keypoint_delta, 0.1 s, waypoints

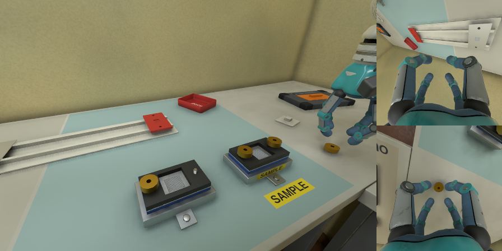R 302 165 280, 0 100 1, -4 -1 100, 40, tips 0 -29 123, 24 0 122, 0 24 123, -24 0 123. L -343 38 215, 40 72 57, -38 69 -61, 41, tips 0 28 123, 27 0 123, 0 -27 123, -27 0 123. Base. Head -6 29. Camera 220, 0 48 88, 100 0 0

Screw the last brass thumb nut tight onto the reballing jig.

R501510499497501508499500495t500503500i501500500m500500499r500500499 L501499500500498503498505497t500499500i499500500m500500500r500500500 B500500500 E497498
